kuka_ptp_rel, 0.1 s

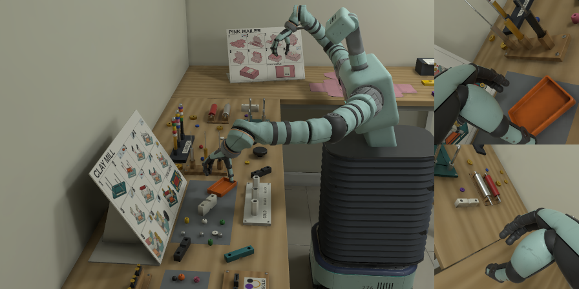R joints 9 94 53 118 145 -112 50, 400 -359 228, 0 0 -100, 91 42 0, 39, tips 12 13 104, 20 65 105, 6 65 105. L joints 74 85 -51 51 142 -81 -25, 612 545 58, 0 -1 -100, -87 48 0, 76, tips 13 5 105, 20 -83 105, 5 -84 105. Torso joints 128. Base. Camera 474 1831 783, 10 -90 -43, -99 -10 -2

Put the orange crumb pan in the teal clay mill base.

R: GRIP(39.3)
L: PTP_REL {A1 -0.08, A2 -0.17, A3 0.02, A4 -0.16, A5 -0.07, A6 0.10, A7 -0.14}
L: GRIP(76.3)
